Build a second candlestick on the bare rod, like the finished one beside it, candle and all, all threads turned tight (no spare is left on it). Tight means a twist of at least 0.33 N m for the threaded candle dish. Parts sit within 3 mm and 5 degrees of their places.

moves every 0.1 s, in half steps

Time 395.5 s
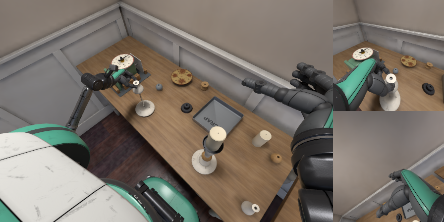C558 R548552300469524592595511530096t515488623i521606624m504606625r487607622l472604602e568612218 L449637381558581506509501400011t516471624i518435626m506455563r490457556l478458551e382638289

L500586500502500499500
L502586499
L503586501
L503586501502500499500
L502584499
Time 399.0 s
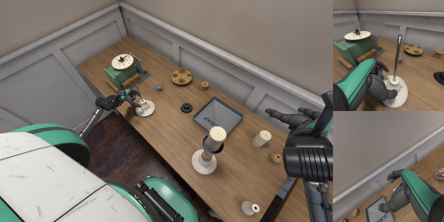C558 R578596304495561579599515495075t515502625i524592625m506592625r490540566l479539560e568617203 L445670380559581508509503400039t516491624i515416626m506457572r490459561l479460555e383641275

R536606473478514498500 L456438486497500502500r500502504
R535608472478514498500 L469452460485500506500l500500502
R535610472478514498500e490512457 L492470431475500512500r500500502l500500502
R537610472479516500500e490508462 L532488418474498515500r500499501
R537608472481514499500 L568498421479496516500r500499501l500500502
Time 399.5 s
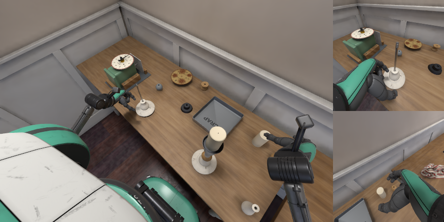C558 R588625296505574567597511480075t515502625i524592625m506592625r490540566l479539560e565621192 L444662366552585496511489401041t515491624i515416626m506456574r490460565l478461558e377637272

R540608473481514499500 L596504431485492515500l501500501e528520521
R541610475481514499500 L607504445492490514500e543528533
R543608478481514499500 L612502458500490512500e559534540
R545606482481512499500 L617498467503488510500e576536542
R549608484481514499500 L619498475507488508500
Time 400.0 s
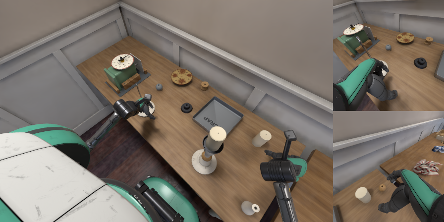C558 R599653290512584552594506468075t515501625i524592625m506592625r490540566l479539560e562625188 L472663354543590498522487403041t515491624i515416626m506456574r490460566l479461559e390644280

R552604487481514499500 L617492483511486508500
R550596491483512498500 L609492490514486504500
R547584494486510499500e495510532 L598488496514486501500
R537564497488508500500 L573490500512490500500
R527542499493506499500 L549492502509492500500
